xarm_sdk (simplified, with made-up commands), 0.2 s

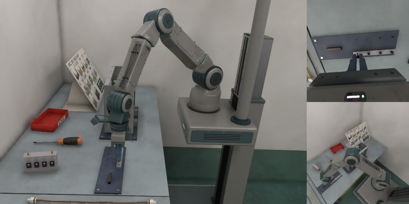R 449 356 48, 0 0 -100, 0 -100 0, 8. Base. Camera 388 1250 639, -6 -92 -38, -100 4 6
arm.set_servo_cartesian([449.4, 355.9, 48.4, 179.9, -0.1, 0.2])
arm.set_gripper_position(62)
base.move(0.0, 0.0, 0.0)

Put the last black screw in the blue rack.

arm.set_servo_cartesian([449.4, 356.0, 44.2, 179.9, -0.2, 0.2])
arm.set_gripper_position(44)
